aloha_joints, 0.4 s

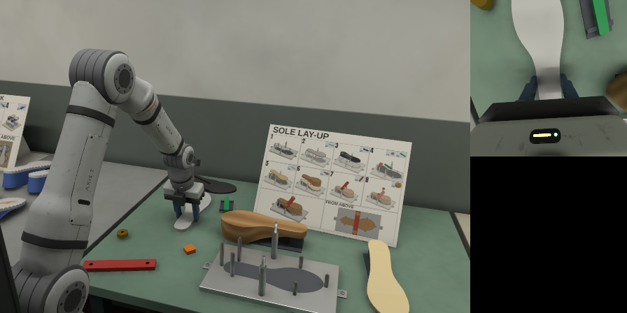R joints 21 26 114 2 28 -7, 548 -182 16, 20 -6 -98, -27 -96 0, 46. Torso joints 379. Base. Camera -472 -333 631, 93 1 -38, 2 -100 2
[0.365, 0.448, 1.997, 0.038, 0.486, -0.121, 0.42, 0.379, 0.000, 0.000, 0.000]

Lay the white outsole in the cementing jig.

[0.393, 0.351, 2.009, 0.027, 0.543, -0.057, 0.37, 0.379, 0.000, 0.000, 0.000]
